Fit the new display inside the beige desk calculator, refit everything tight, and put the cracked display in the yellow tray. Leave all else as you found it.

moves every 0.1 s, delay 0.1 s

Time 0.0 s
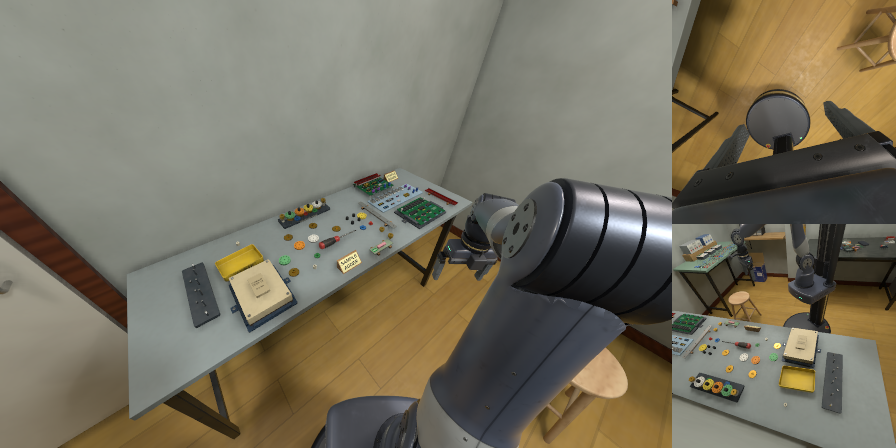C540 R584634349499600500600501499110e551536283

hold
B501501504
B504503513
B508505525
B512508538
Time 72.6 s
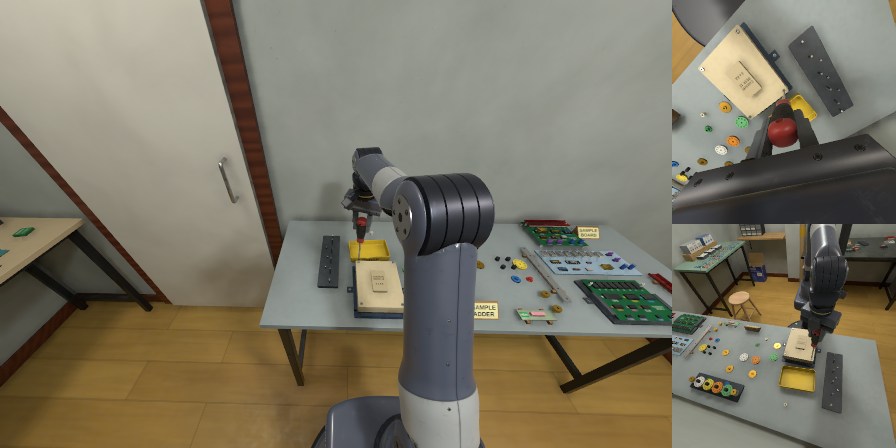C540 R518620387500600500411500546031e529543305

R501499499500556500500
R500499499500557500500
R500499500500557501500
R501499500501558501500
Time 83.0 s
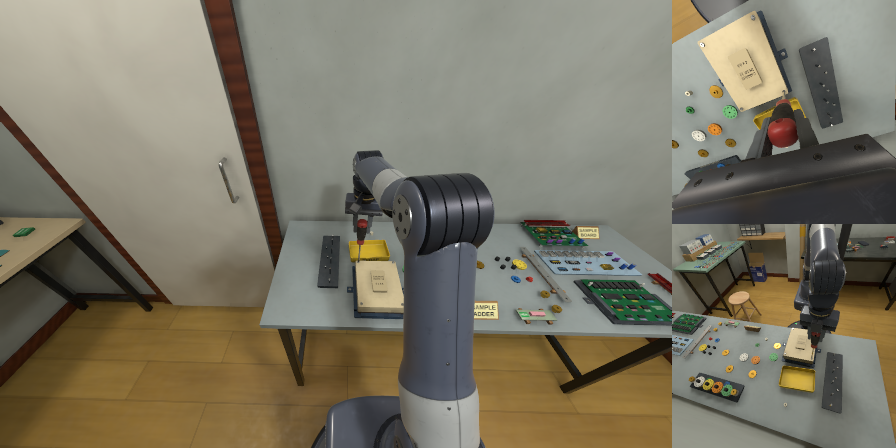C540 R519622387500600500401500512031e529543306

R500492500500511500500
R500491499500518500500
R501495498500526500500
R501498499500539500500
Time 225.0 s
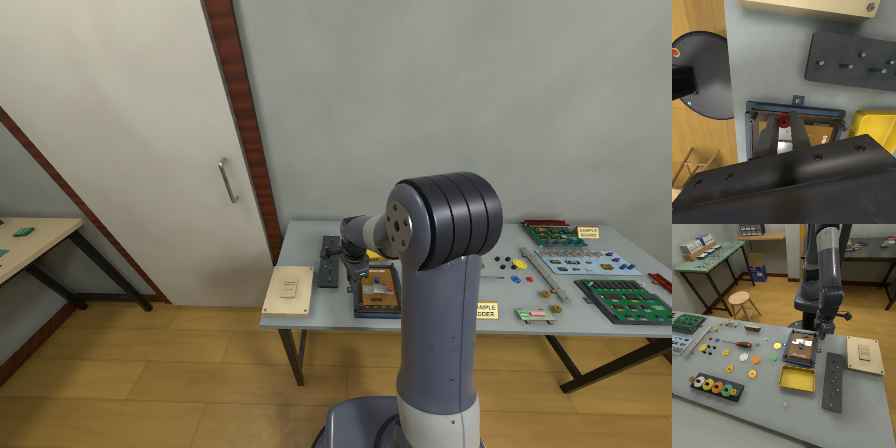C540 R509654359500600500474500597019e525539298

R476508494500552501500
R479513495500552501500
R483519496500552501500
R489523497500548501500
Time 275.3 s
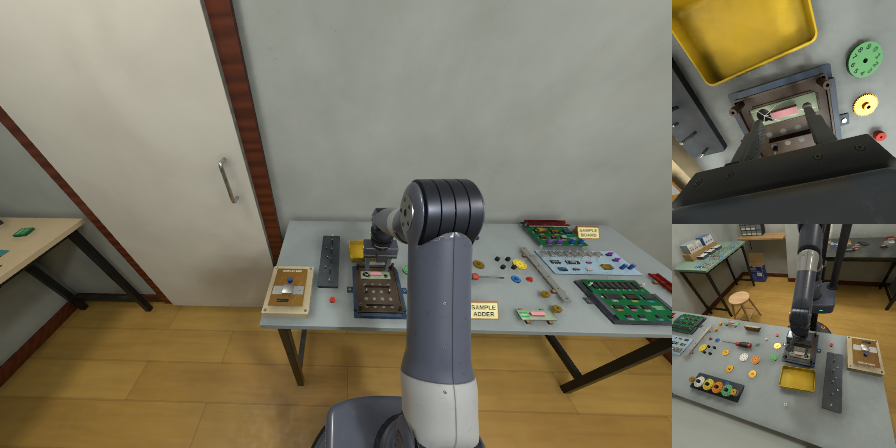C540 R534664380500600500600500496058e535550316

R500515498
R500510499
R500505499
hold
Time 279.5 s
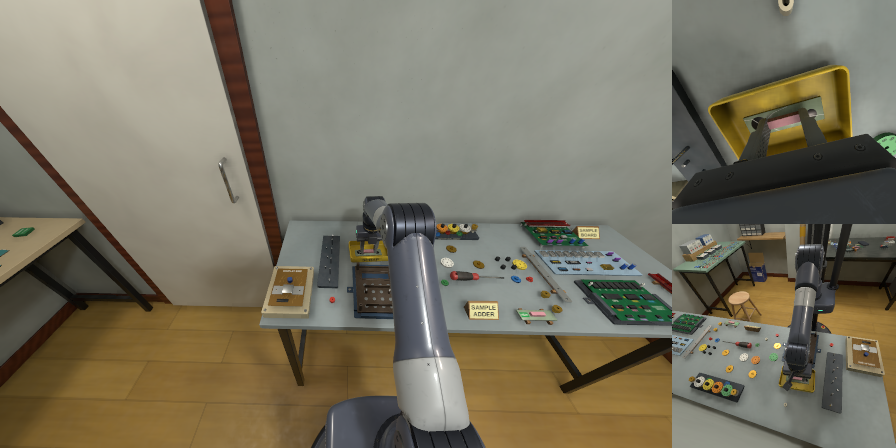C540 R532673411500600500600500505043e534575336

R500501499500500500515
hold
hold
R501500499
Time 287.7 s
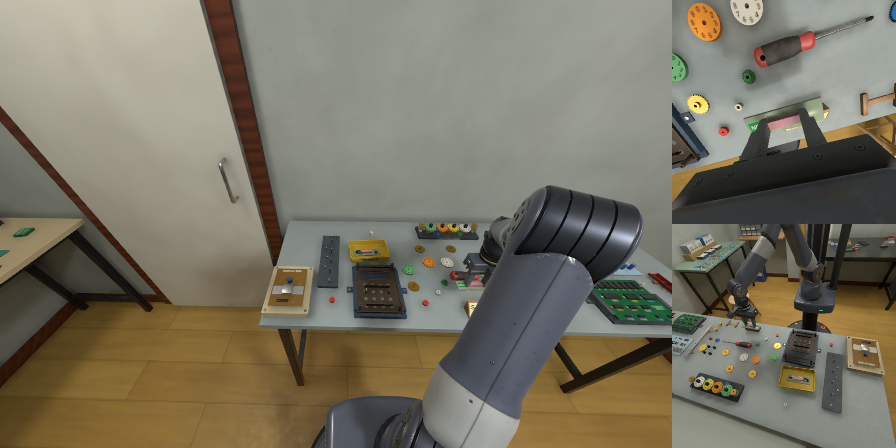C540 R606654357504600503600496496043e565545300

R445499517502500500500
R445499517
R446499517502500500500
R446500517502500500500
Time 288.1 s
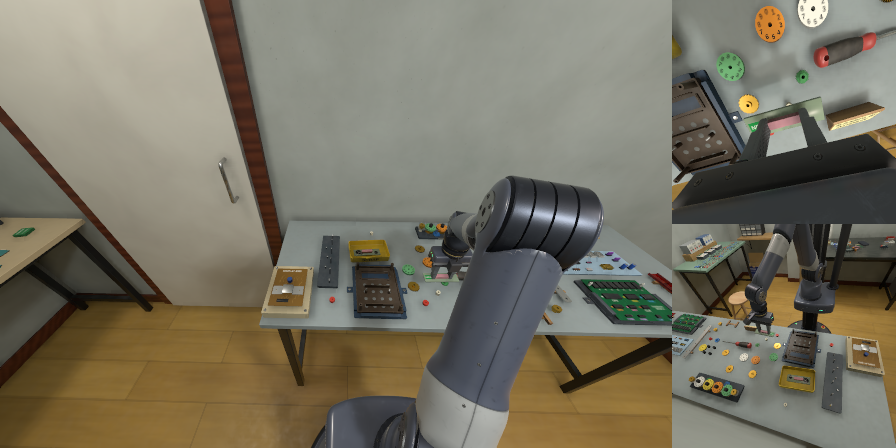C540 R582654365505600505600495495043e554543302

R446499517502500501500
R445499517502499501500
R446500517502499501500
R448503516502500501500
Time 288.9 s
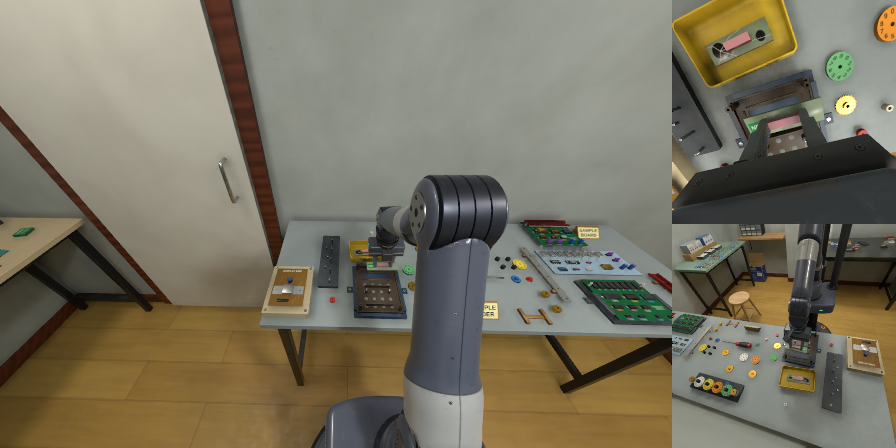C540 R538658380505599510600496496043e535545309

R497511500
R501505499
R501501499
hold
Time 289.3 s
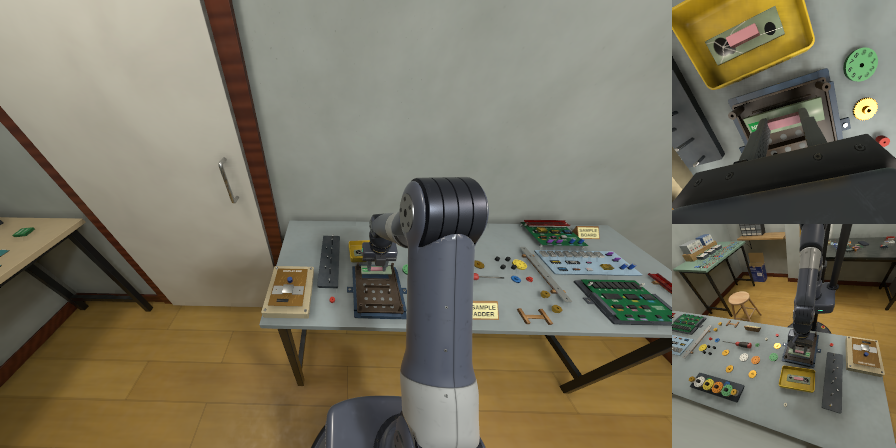C540 R535664381504599510600496496043e534548313

hold
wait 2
R502499499
hold
hold
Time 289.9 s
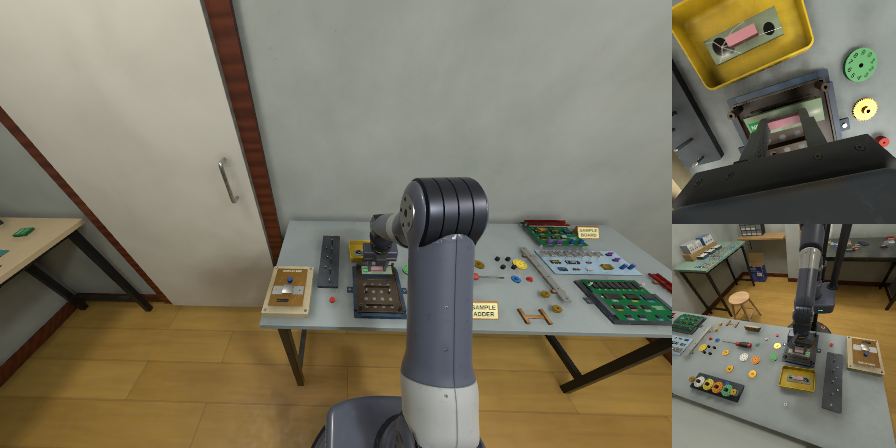C540 R535664381504599510600496496043e534548313

hold
R500501499
R500503499
R500506498
R500509498500499501500
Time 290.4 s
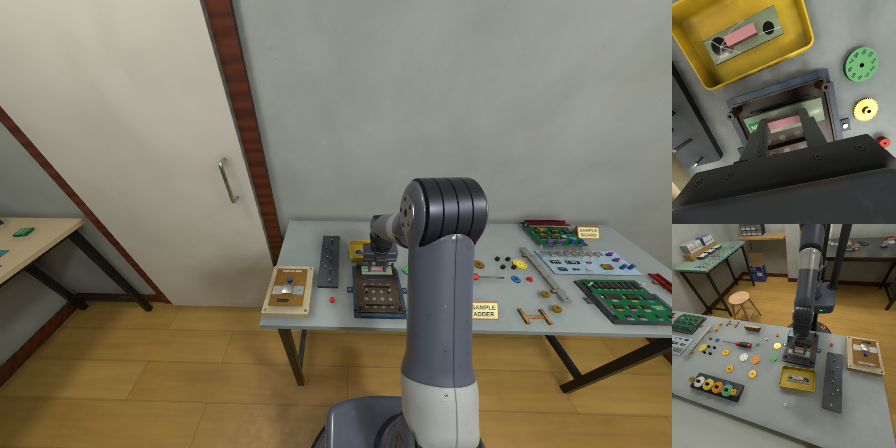C540 R535665381504599510600496495043e534548314

R500509499
R501507499
R500505498
R499503497
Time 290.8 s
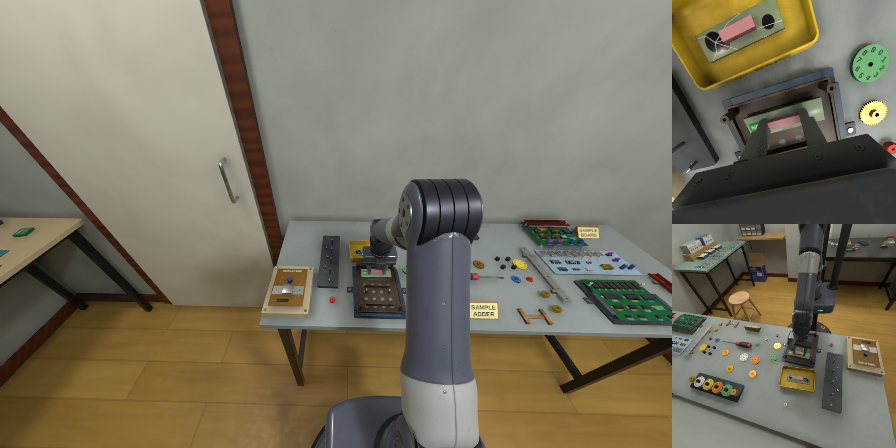C540 R535669380503599510600497496043e535550315

R498501497
R498500497499500500500
R499500498497500501500
R499501498495500502500
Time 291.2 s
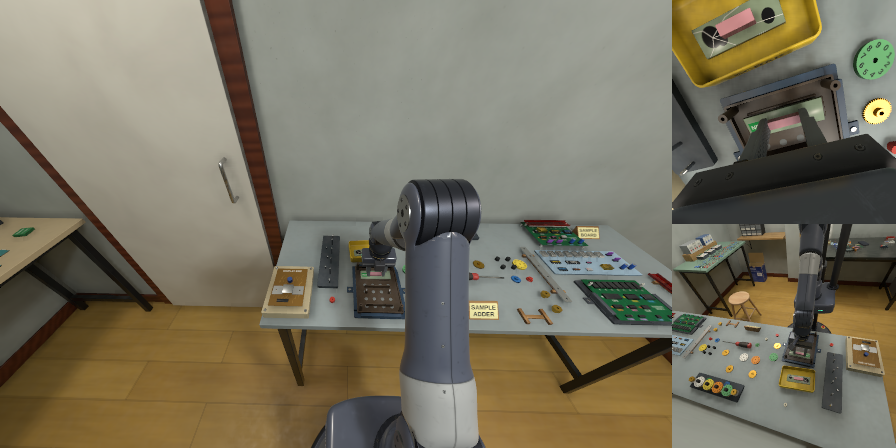C540 R534670379503599510600497496043e534550316

R499502499494500502500
R500502499495500502500
R500502499496500502500
R500501499497500501500
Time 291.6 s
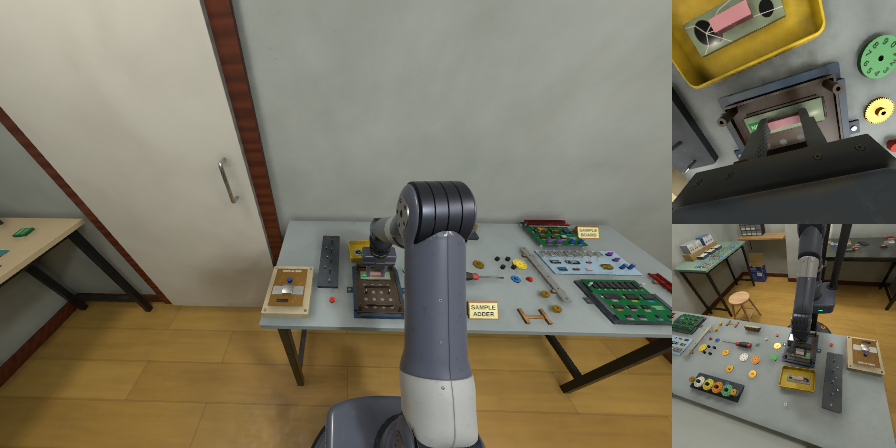C540 R534670379500600502600500496043e535552318

hold
hold
R500501499500500501513
hold
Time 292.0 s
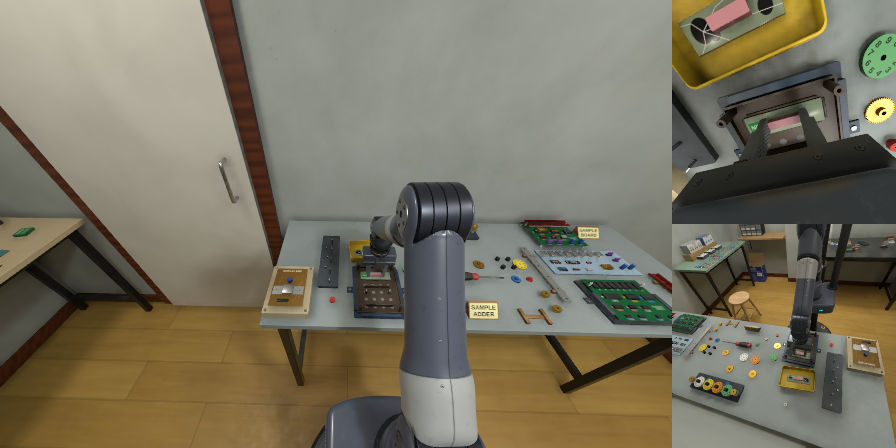C540 R534671379500600499600500496043e535553319

R500500500
hold
R500499499
R500495499
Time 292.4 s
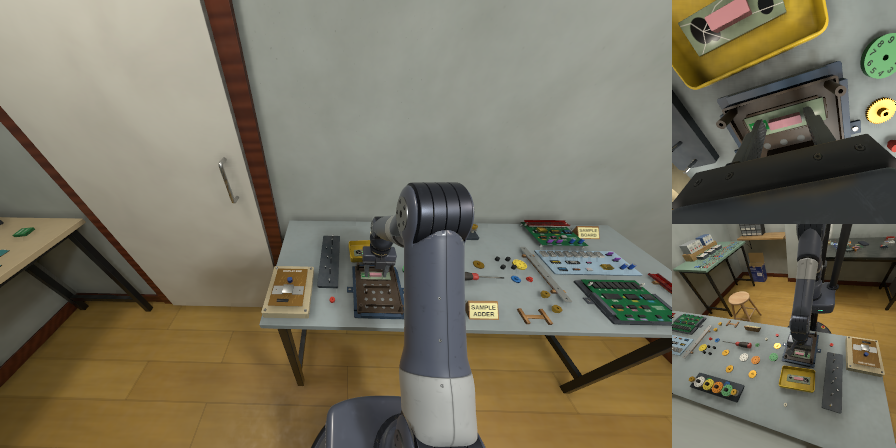C540 R534671379499600499600501496056e535553320

R500489499501500500497
R499479499
R496471499500500500496
R486468498
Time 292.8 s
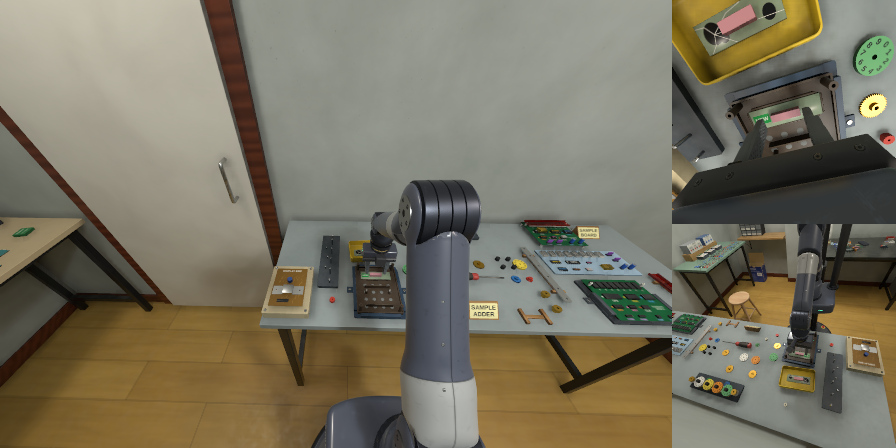C540 R534664379499600500600501496049e535551317

R474469495500500500496
R460478493
R451488492500500500495
R446495492
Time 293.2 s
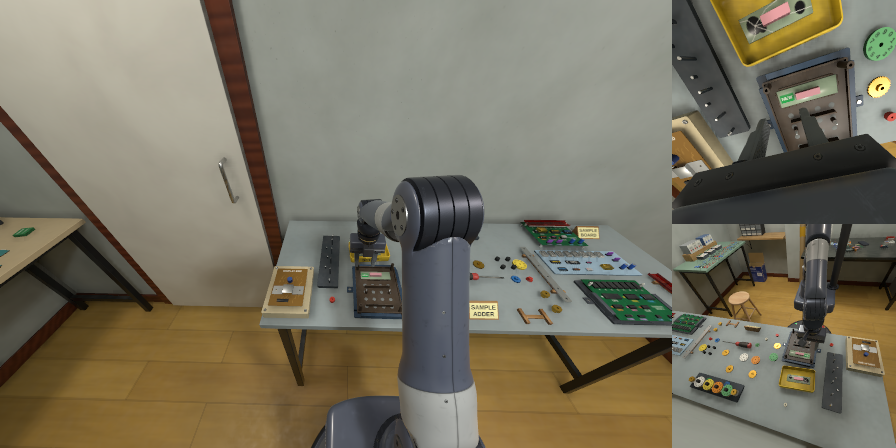C540 R520653377500600500600500496041e530546310

R445498491500500500496
R445500491
R445500491
R445499491
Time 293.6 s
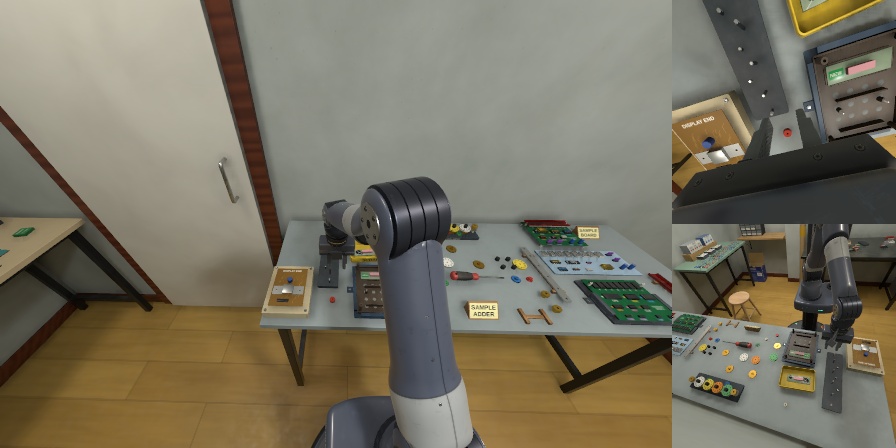C540 R495653374500600500600500496036e519546308

R446499492
R446500491
R449500492500500501497
R456503493500500501497
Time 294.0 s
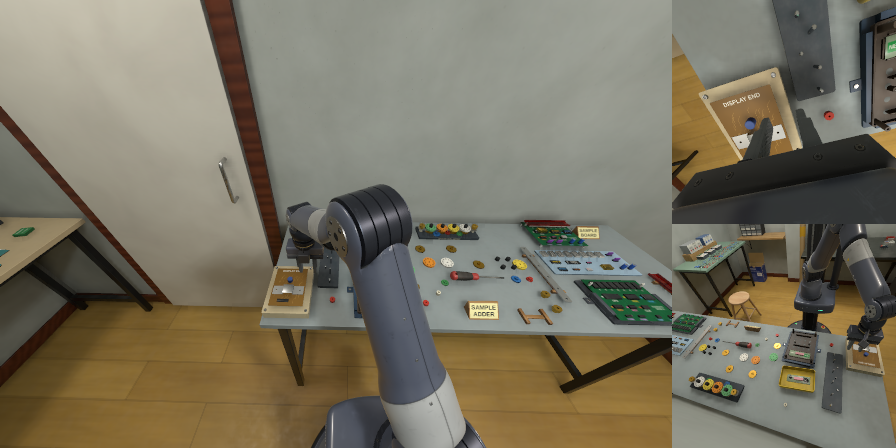C540 R471653371501600500600499496036e508550308

R465506494
R479508496
R491506498
R497503499
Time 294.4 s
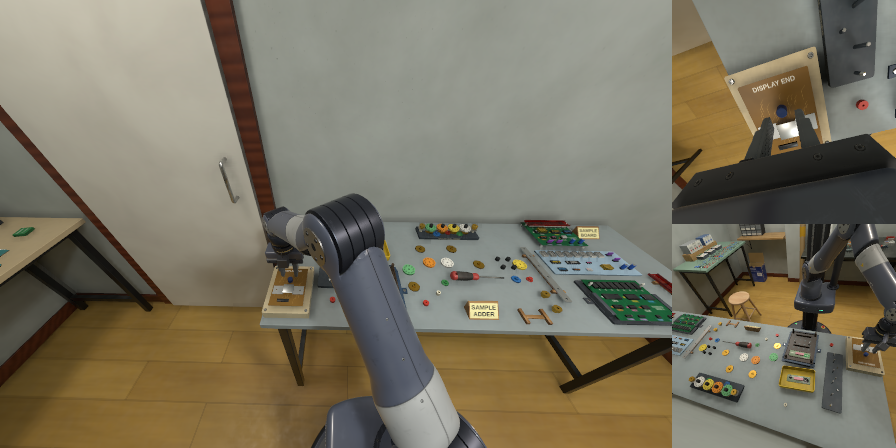C540 R458656369500600500600500496033e500554309

hold
hold
hold
R501503499
R501508499
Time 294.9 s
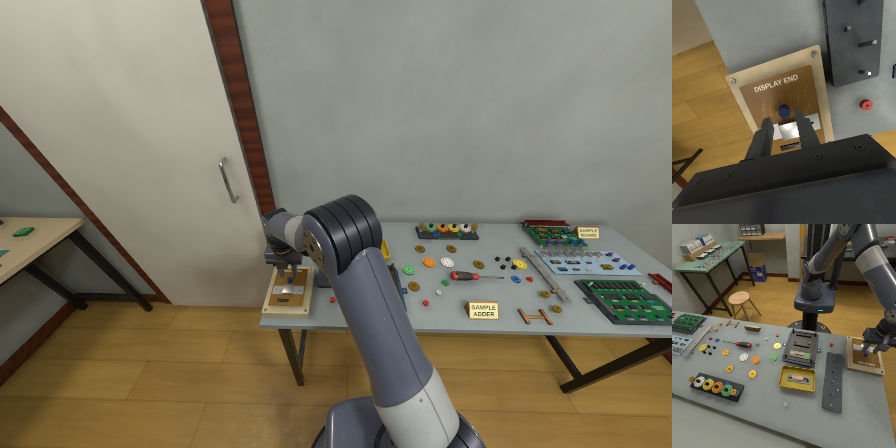C540 R457656369500600500600500496033e499555310

R501514499
R502516499
R501513499501500500500
R501507500
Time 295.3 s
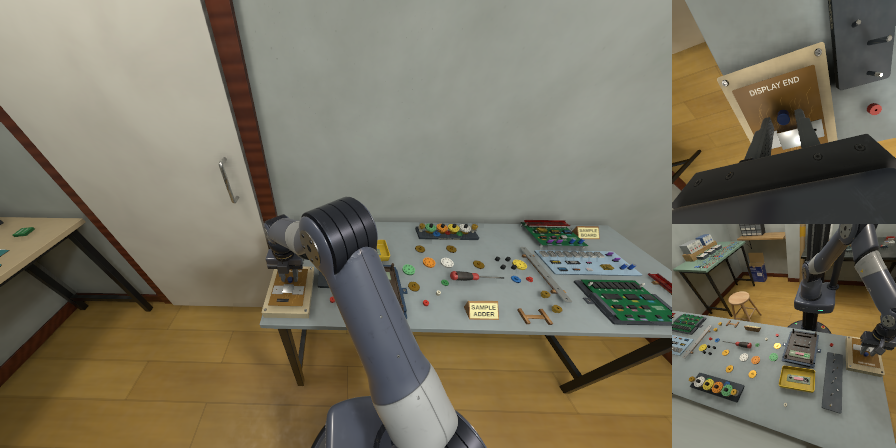C540 R458663369500600500600500496033e498557311

hold
hold
R501499499500500500479
hold
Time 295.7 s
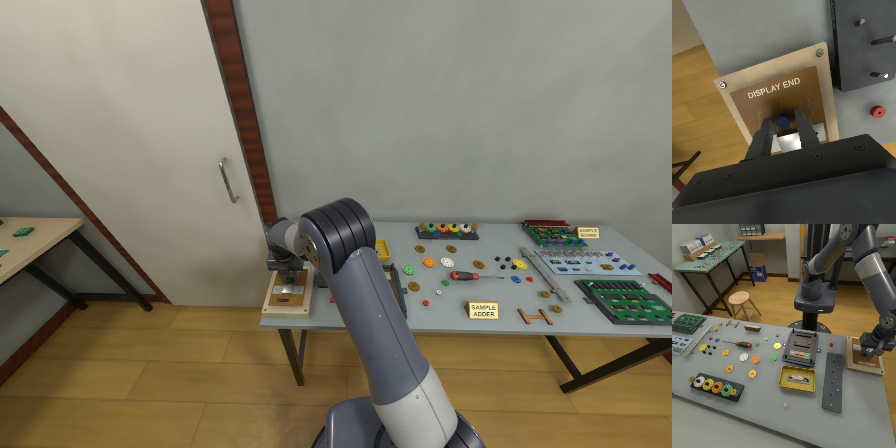C540 R458664369500600500600500496032e498558312

hold
hold
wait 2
R501496499500500501493
R503491499500500501504
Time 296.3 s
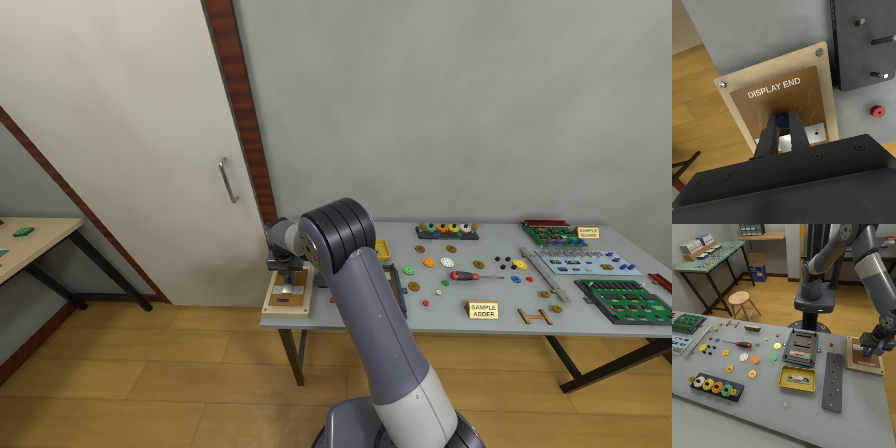C540 R458664369500600500600500496017e498558312

R509483500
R517478500
R528480500
R538485500
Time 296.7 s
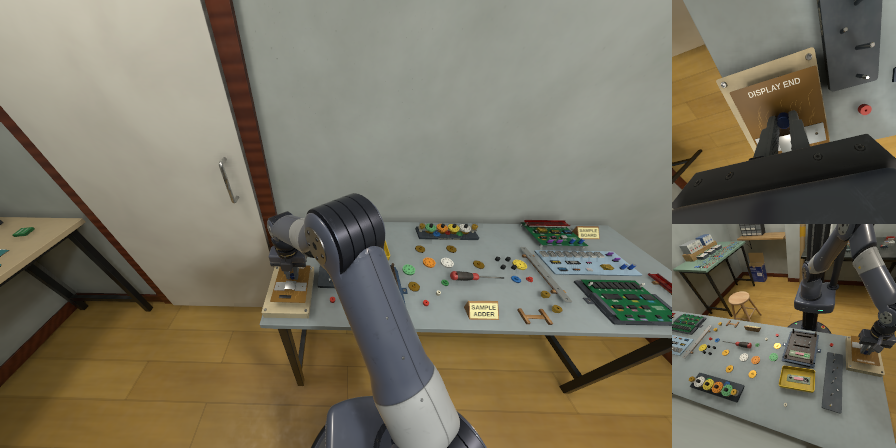C540 R461658369499600500600501497017e501554310

R544492501
R546497501
R546499501500500499500
R547498500
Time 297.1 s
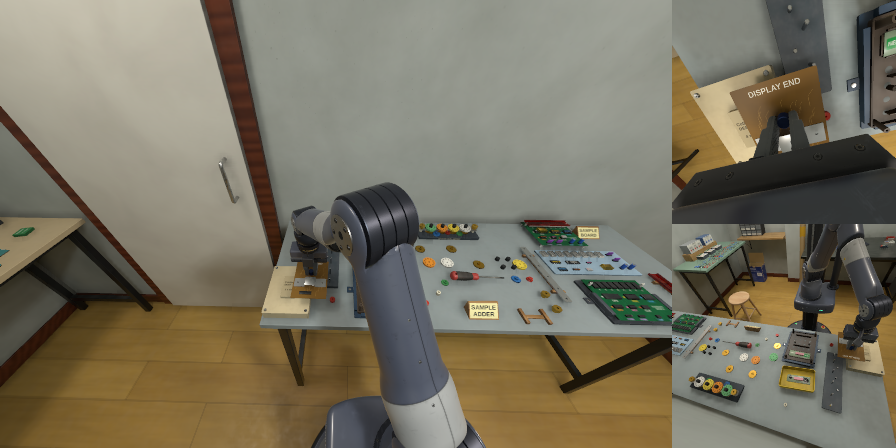C540 R479654369499600500600501497017e511548307

R546499500
R546499501
R547499501
R546499501
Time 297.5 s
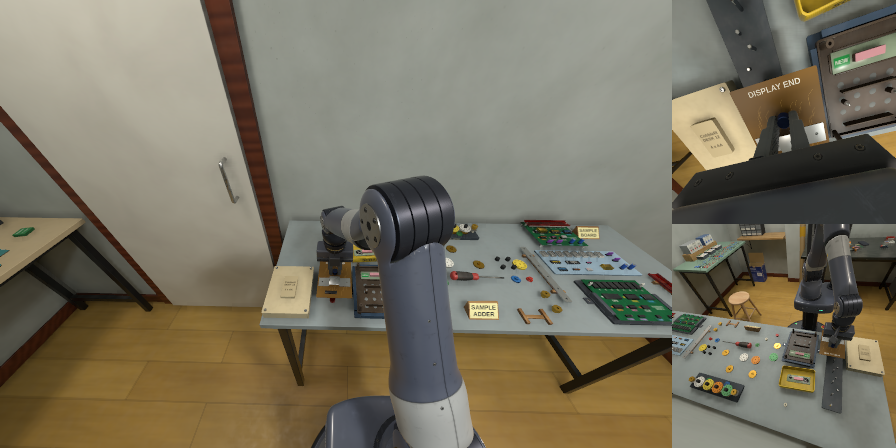C540 R499654370499600500600501497017e520544306

R546499501
R546499501
R545502500
R541506500
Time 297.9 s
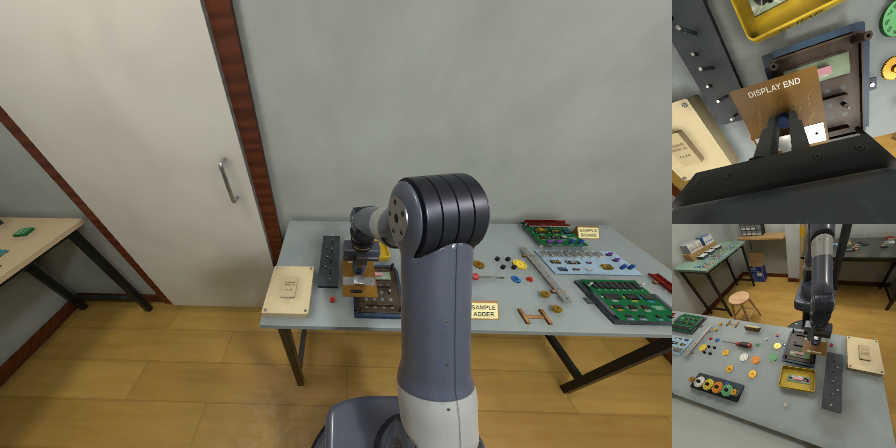C540 R519654370499600500600501497017e529543305

R531512500
R521516500
R511514500
R504509499
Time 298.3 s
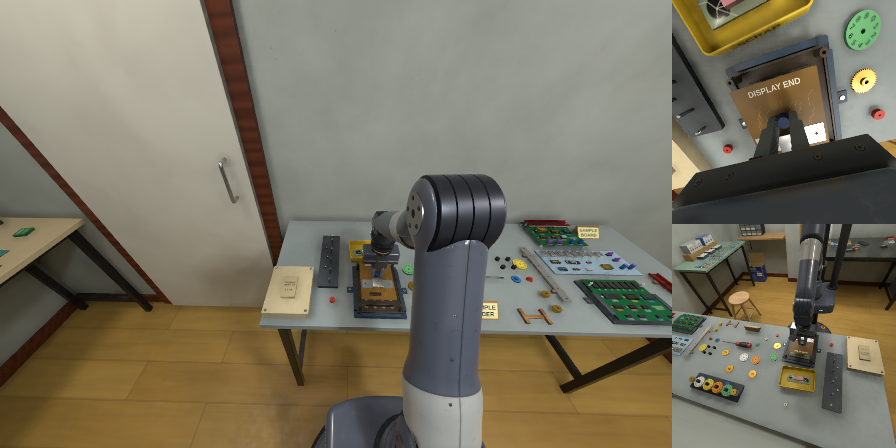C540 R533660371499600500600501496017e535544308

hold
hold
hold
hold
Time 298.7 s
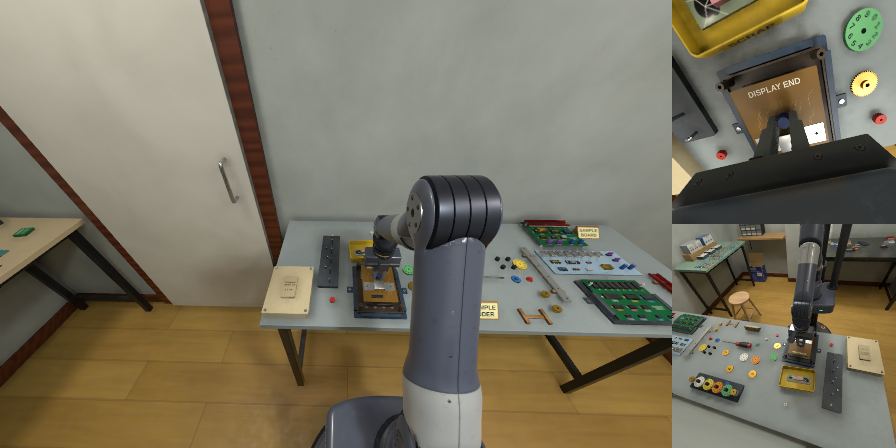C540 R534662370500600500600500496017e535545309

R500502499
R500505499
R500507499
R500508499500499499500
R500508499
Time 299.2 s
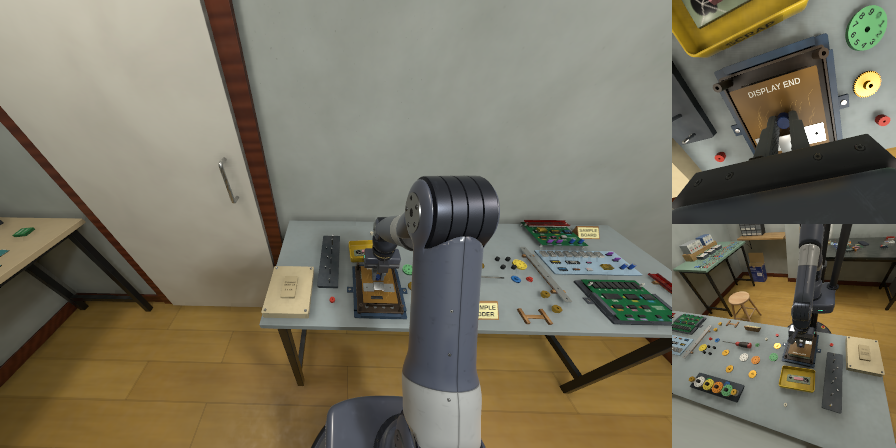C540 R534664370500600500600500496017e535546311

R500507499
R501504499
R501502499
hold
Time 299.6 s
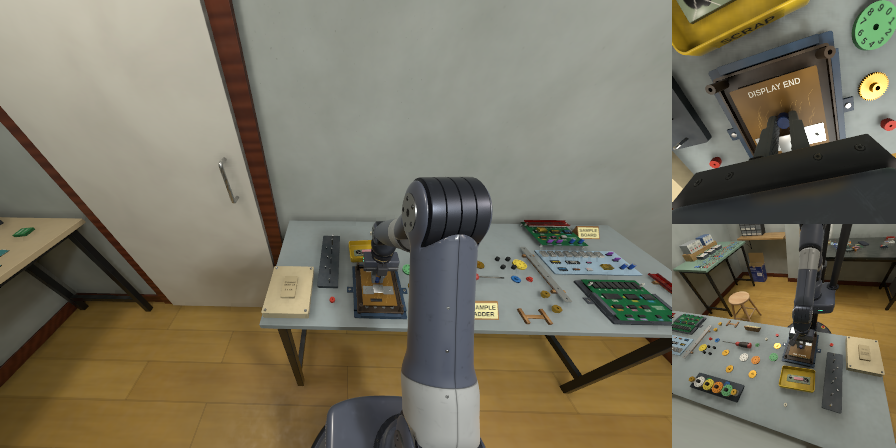C540 R534668370501600500600499497017e535547312

hold
R500501499500500500515
hold
hold
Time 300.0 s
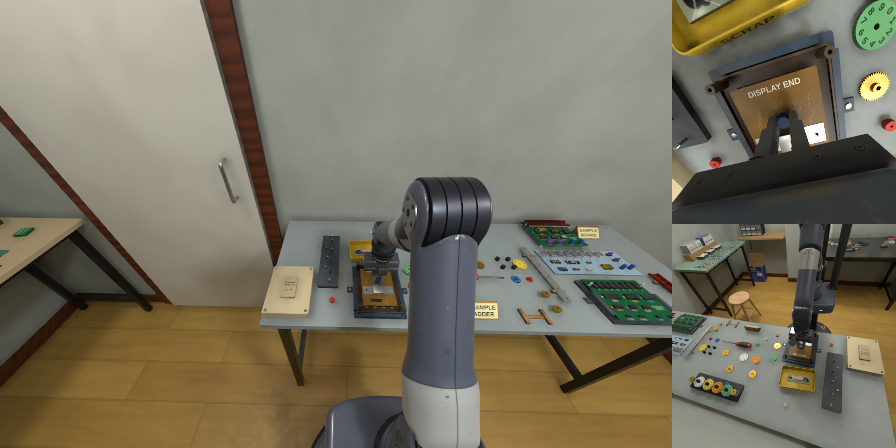C540 R534668370500600500600500497017e535548313

hold
hold
hold
R501496499
R501492499501499500500
